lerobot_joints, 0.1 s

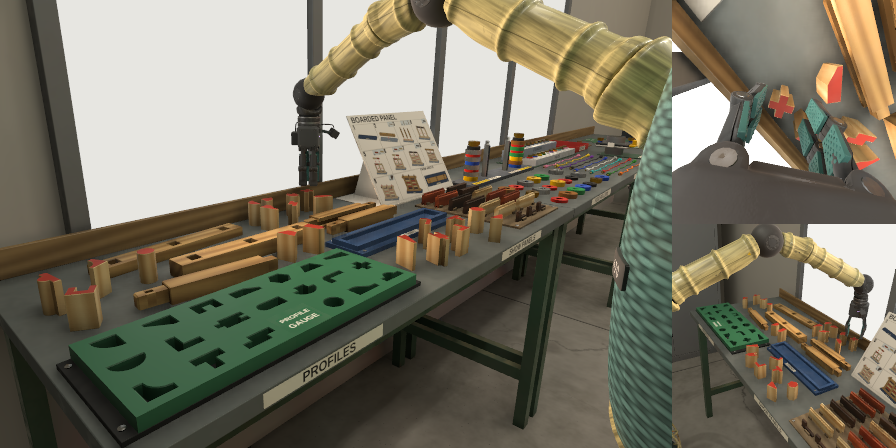R joints 123 23 -17 57 3 -62 -49, 875 -651 93, 0 0 -100, -34 94 0, 54. Torso joints 548. Base. Camera 300 518 354, 37 -88 -29, -92 -39 1
{"j1.pos": 122.5, "j2.pos": 22.9, "j3.pos": -17.0, "j4.pos": 57.4, "j5.pos": 2.9, "j6.pos": -62.1, "j7.pos": -49.3, "grip.pos": 48, "t1.pos": 548.3, "forward.pos": 0.0, "left.pos": 0.0, "turn_left.pos": 0.0}

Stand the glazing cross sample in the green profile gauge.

{"j1.pos": 122.4, "j2.pos": 23.0, "j3.pos": -17.0, "j4.pos": 57.6, "j5.pos": 2.9, "j6.pos": -61.8, "j7.pos": -49.3, "grip.pos": 47, "t1.pos": 548.3, "forward.pos": -0.1, "left.pos": 0.0, "turn_left.pos": 0.0}
